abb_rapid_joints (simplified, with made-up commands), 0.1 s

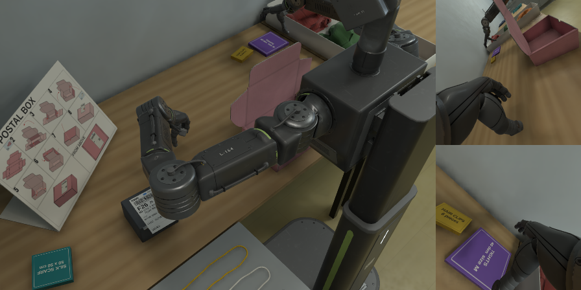R joints 66 47 -66 58 67 -48 10, 682 -390 93, 3 0 -100, 100 1 3, 81, tips 12 -31 89, 18 110 90, 3 110 91, -11 111 88, -26 105 69. L joints 94 89 -105 119 110 -51 -45, 400 301 142, 0 0 -100, -43 90 0, 49, tips 13 -9 104, 17 -70 106, 4 -70 105, -10 -70 102, -23 -72 92. Torso joints 697. Base. Camera -334 794 1076, 51 -44 -74, -65 -76 1
T_ROB_R: MoveAbsJ [66.2,46.9,-65.8,57.6,67.1,-48.1,9.6], v10, fine, tool0;
T_ROB_R: g_MoveTo 80.6;
T_ROB_R: Set_thumb [12.5,-31.2,89.2];
T_ROB_R: Set_index [17.5,110.0,89.5];
T_ROB_R: Set_middle [3.0,110.4,90.6];
T_ROB_R: Set_ring [-10.5,110.8,87.6];
T_ROB_R: Set_little [-26.0,105.5,69.4];
T_ROB_L: MoveAbsJ [93.9,88.8,-104.8,119.3,110.3,-51.1,-44.8], v10, fine, tool0;
T_ROB_L: g_MoveTo 49.0;
T_ROB_L: Set_thumb [12.8,-8.5,104.4];
T_ROB_L: Set_index [17.2,-70.3,105.5];
T_ROB_L: Set_middle [3.6,-70.0,105.4];
T_ROB_L: Set_ring [-10.3,-69.9,102.0];
T_ROB_L: Set_little [-22.8,-71.8,92.0];
Set_torso [696.5];
Set_base [0.0,0.0,0.0];

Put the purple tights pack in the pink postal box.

T_ROB_R: MoveAbsJ [66.1,47.4,-65.8,58.4,67.0,-48.2,10.0], v150, fine, tool0;
T_ROB_R: Set_thumb [12.9,-31.2,88.4];
T_ROB_R: Set_middle [3.0,110.4,90.5];
T_ROB_R: Set_ring [-10.5,111.5,87.3];
T_ROB_R: Set_little [-26.0,105.9,69.6];
T_ROB_L: MoveAbsJ [93.9,89.1,-104.8,119.7,110.2,-51.1,-44.7], v150, fine, tool0;
T_ROB_L: g_MoveTo 49.3;
T_ROB_L: Set_thumb [13.0,-8.4,104.4];
T_ROB_L: Set_index [17.1,-70.2,105.3];
T_ROB_L: Set_middle [3.6,-70.2,105.4];
T_ROB_L: Set_ring [-10.2,-69.8,101.9];
T_ROB_L: Set_little [-23.6,-71.3,92.0];
Set_base [17.7,1.9,0.0];
